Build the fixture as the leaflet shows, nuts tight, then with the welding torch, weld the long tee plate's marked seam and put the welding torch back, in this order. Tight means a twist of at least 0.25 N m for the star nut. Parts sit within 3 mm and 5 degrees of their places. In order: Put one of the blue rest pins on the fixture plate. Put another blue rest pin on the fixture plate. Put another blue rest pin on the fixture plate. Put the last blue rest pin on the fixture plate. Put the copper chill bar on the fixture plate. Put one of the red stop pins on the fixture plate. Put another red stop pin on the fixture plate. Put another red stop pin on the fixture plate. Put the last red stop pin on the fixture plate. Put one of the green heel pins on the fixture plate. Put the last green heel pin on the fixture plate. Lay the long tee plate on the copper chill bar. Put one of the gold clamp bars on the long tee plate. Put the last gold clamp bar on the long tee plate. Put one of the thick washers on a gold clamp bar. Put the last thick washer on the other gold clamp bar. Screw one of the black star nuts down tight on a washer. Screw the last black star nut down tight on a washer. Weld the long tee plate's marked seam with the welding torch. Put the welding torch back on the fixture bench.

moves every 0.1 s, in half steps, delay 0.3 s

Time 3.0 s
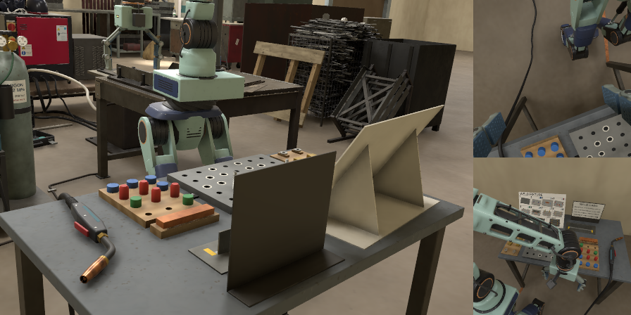C518 R422554617500600500583500556138e461440683

hold
B500499500
B501495501
B502491503
B502486505
B503482506
B504477507
B505474508
B505471509
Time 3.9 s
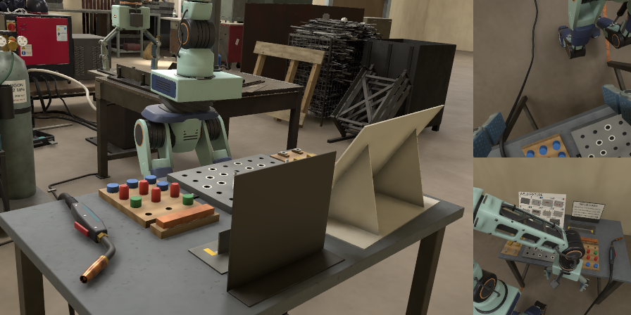C518 R420554614499600500582501557138e457440680

B506468510
B506466511
B507464512
B507463512
B507463512
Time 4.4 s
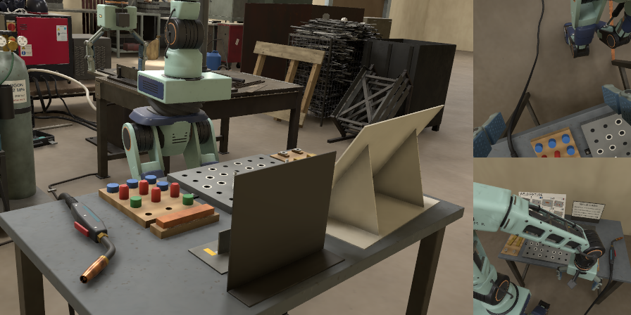C518 R412554602499600500580501560138e446440668

B507463512
B507463512
B506465511
B506467511
B506468510
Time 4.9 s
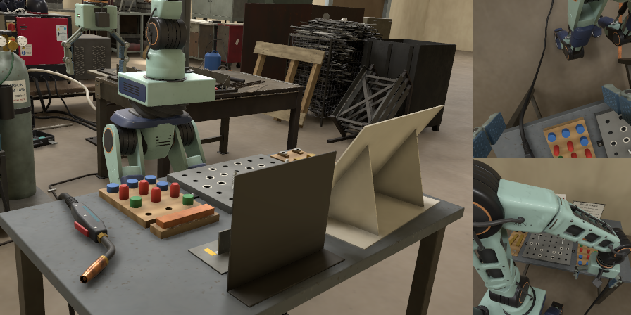C518 R402554585499600500577501563138e433440652

B505471509
B505474508
B504478508
B503482506
B502486504
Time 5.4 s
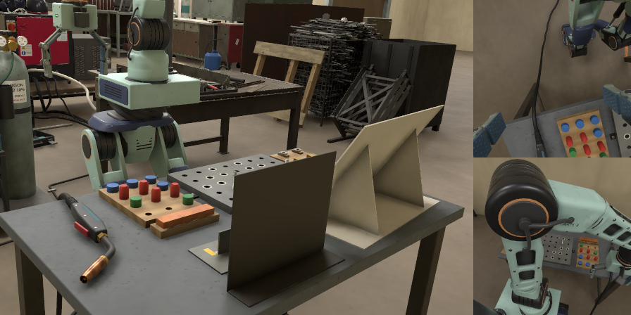C518 R393554570500600500575500566138e422440639

B502491503
B501496502
hold
hold
hold
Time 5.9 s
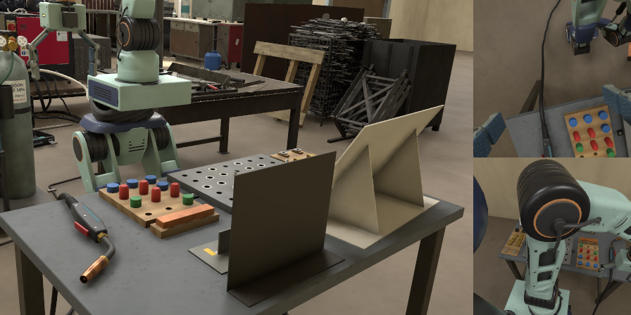C518 R390554563500600500574500568138e418440634

hold
R501500498
R504502495499498502500
R510504486499492504500
R519506477500488506500
R529510467500484508500e522504473
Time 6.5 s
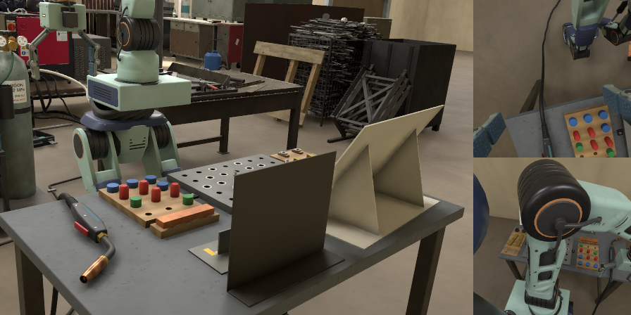C518 R390554563499600500574501568138e419440634

R537518459499480510500e524504469
R544526457499476510500e527506464
R557534456499472510500e528510460
R567542455500468508500e528512456
R577550458501468504500e527514450
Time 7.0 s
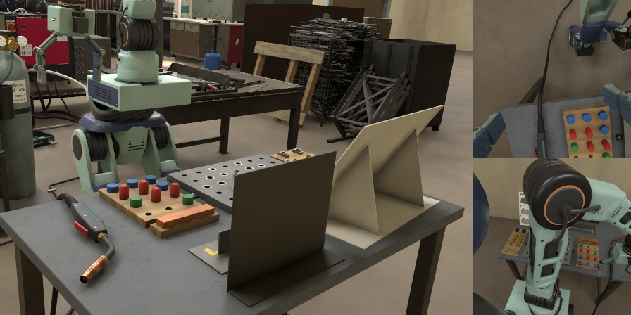C518 R398557555492600499563506578138e425441626

R584558462502468501500e524518447
R592564471502466499500e520520447
R593562482502468494500e514520452
R597562489502470492500e512520453
R593560496503474490500e507522456
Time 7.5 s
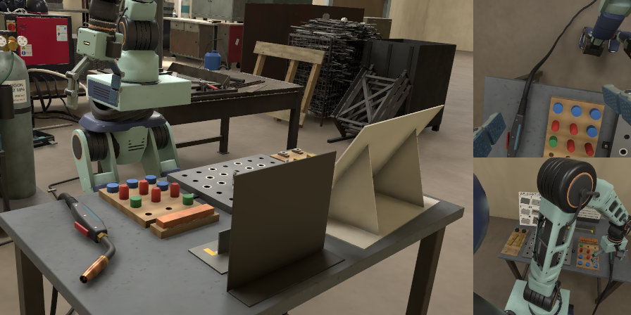C518 R418571544487599498537507593138e433446612

R585552502503478488500e501520461
R576544506503480488500e499518466
R563534506501484488500e497514474
R546522505501490490500e495510482
R528512504e495506488
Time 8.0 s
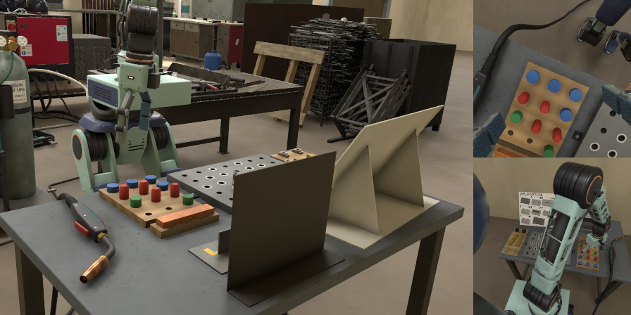C518 R443587542494600499512501599138e436452600

R512506501501498496500e497502495
Re498500499
hold
hold
R504510499500500500460
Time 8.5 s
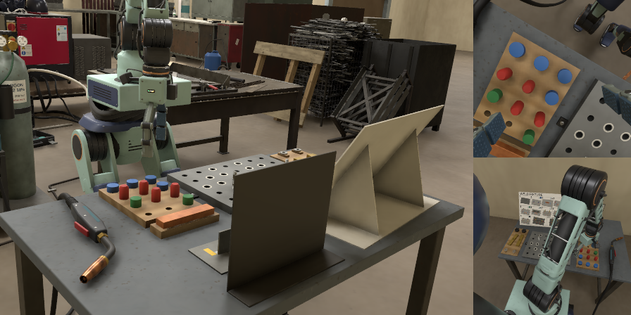C518 R452592543500600500505500600138e435454597

R509520498499500502460
R509524497499500502460
R509526497498500499460
R509526497498500499460
R511526497500498500460
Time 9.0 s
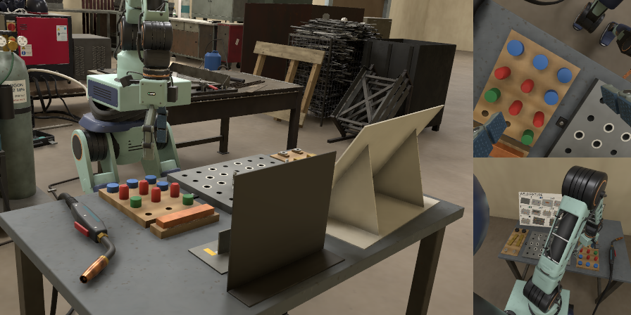C518 R453595543499600500505500600120e437455594

R512524495500498500460
R510524495500500500465
R509526497
R509528497
R507532498
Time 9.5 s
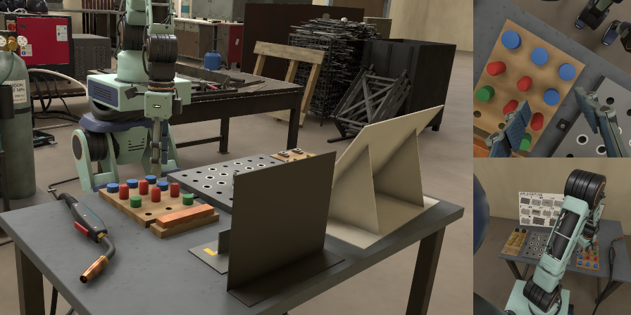C518 R456601542500600500505500600055e440459589

R502536499
R501530498498500499500
R500522500
R500510500
hold
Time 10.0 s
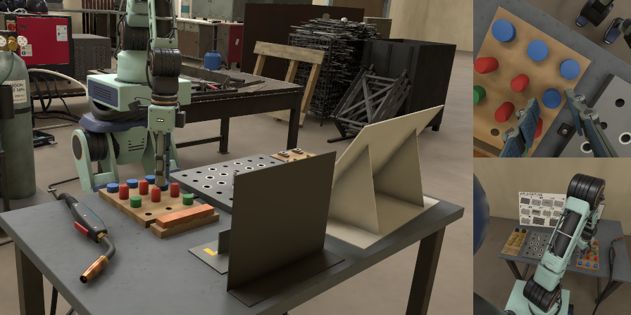C518 R457610542499600500505500600042e442465584

hold
R500500500500500500460
R500500500500500500460
R500500500500500500460
hold
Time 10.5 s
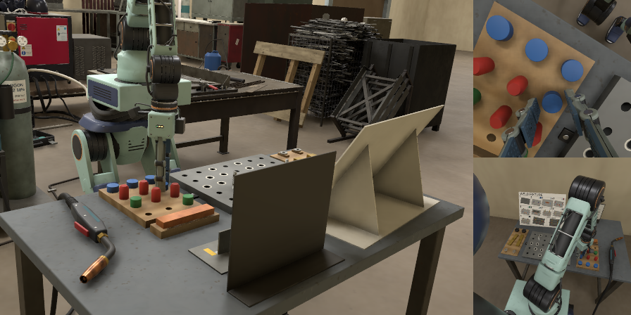C518 R457612541500600499505501600041e443466583

hold
hold
R500490500
R500470500
R512450508
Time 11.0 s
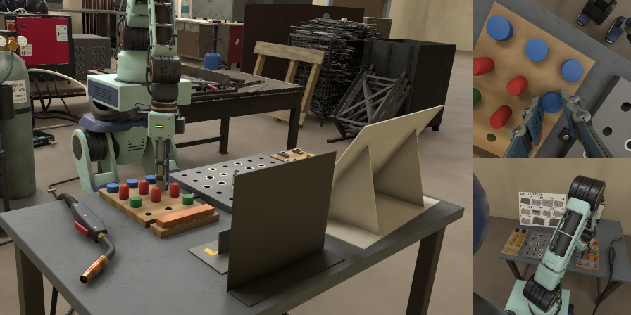C518 R457612541500600499505501600028e443466583

R533436522
R557446540
R577470552
R589494560
R593502561
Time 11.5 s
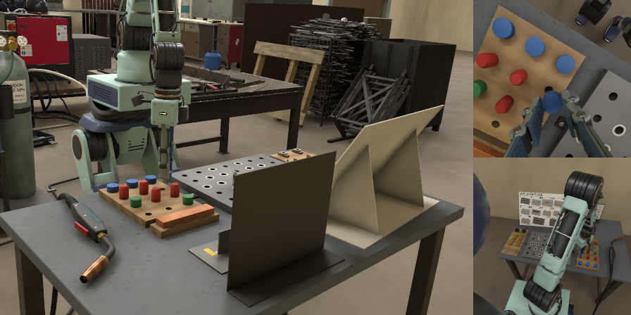C518 R462601544500600499505501600028e443458593

R591500558
R591498558
R595500561
R592500563
R590500562
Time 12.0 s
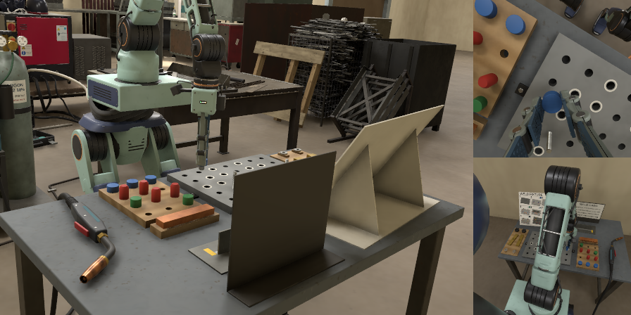C518 R486599560499600499505501600028e456457602

R589500560
R591500558
R591500560
R589506558
R586514556
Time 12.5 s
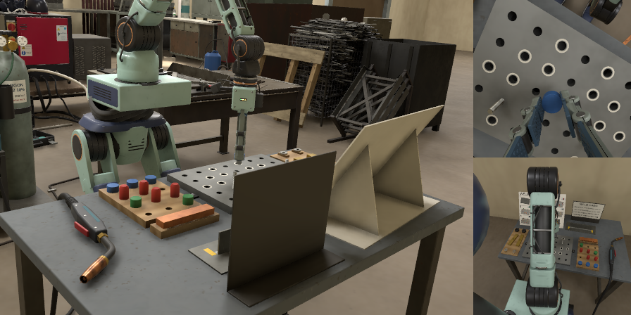C518 R513599579499600499505501600028e468460611

R565526542
R533538522
R509534505
hold
hold
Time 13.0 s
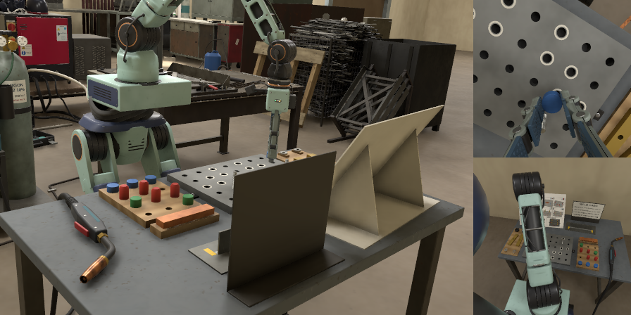C518 R532603591499600499505501600028e480468616

hold
R500500500
R500502500
R498506501
R498510501
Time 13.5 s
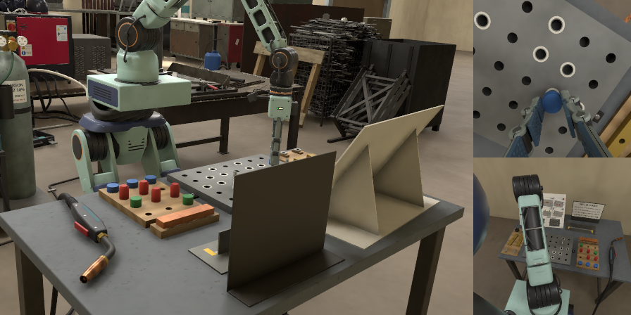C518 R532607591500600499505501600028e481469615

R498512501
R500510500
R500510500
R500510500
R500510500
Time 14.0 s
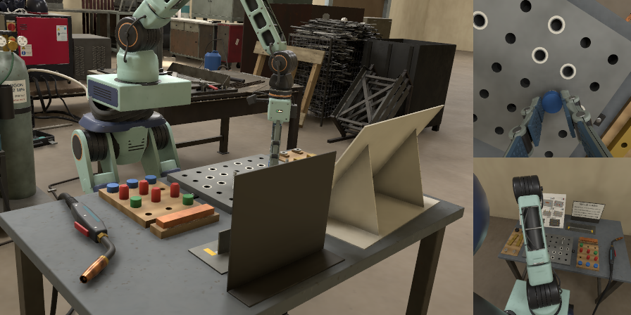C518 R532610592500600499505501600028e482470615

R500510500
hold
R500504500
hold
hold
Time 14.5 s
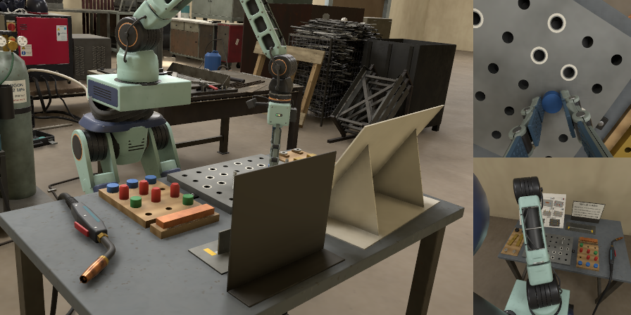C518 R532612592500600499505501600028e483471614

R500500500
hold
hold
hold
R500500500500500500511
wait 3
R500496500
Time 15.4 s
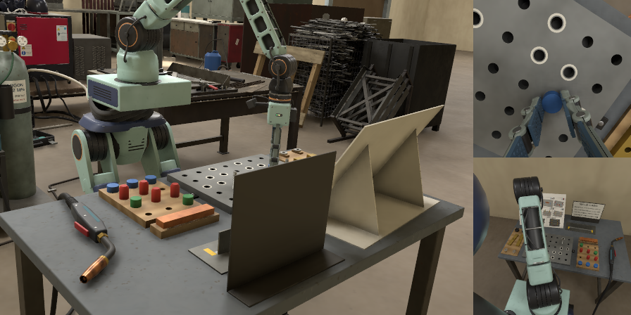C518 R532612592500600499505501600031e483471614

R500480500
R496458499
R483432493
R465424484500500500503
R440438470
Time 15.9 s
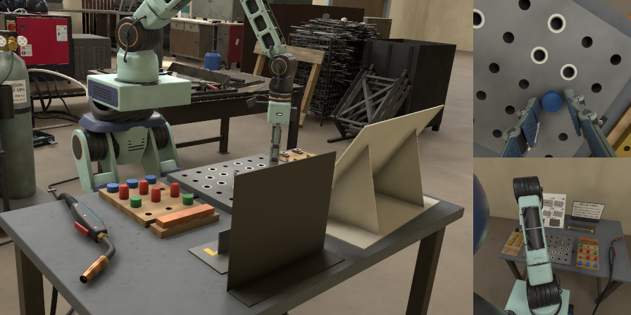C518 R532609592500600499505501600040e481468615

R418464461
R407486456
R403496455
R405500455
R405500455
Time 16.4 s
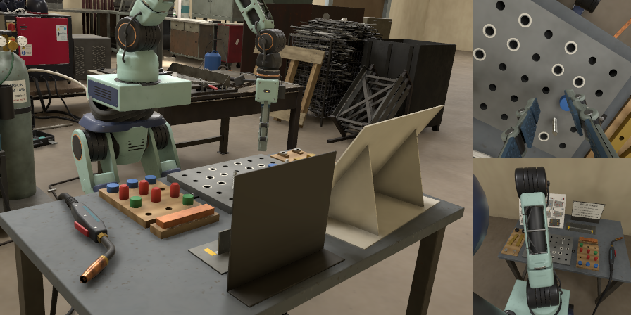C518 R517594584501600499505501600043e465457614

R405500455
R407500456
R403500455
R405500455
R403500455
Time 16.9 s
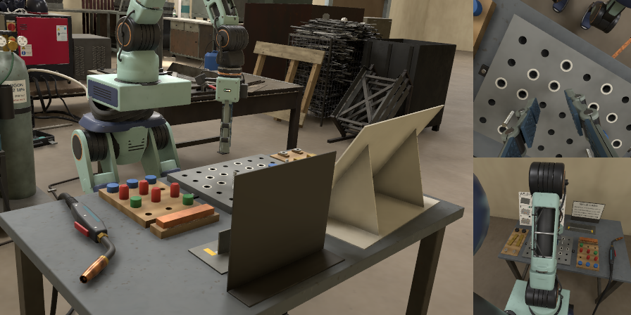C518 R491594572501600499505501600043e452452609

R405502455
R403502453
R409508456
R418530461
R436550469
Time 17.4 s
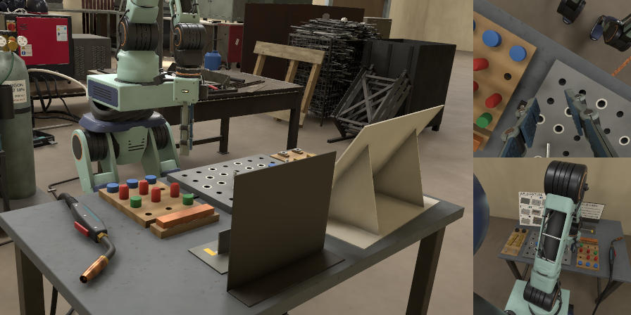C518 R462594558500600499505501600042e440451603

R463552483
R487540494
R500520500
hold
R500500500
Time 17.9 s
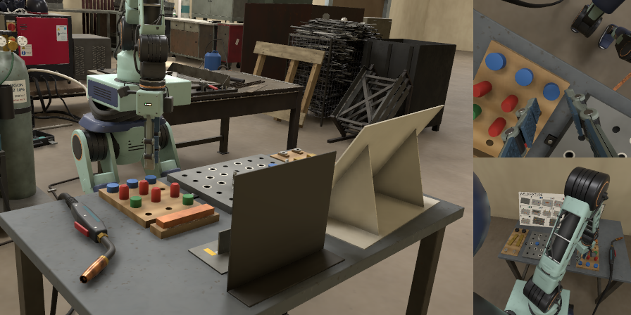C518 R448604551500600500505500600043e435457592

hold
R500506500
R500520500
R500532500
R500532500
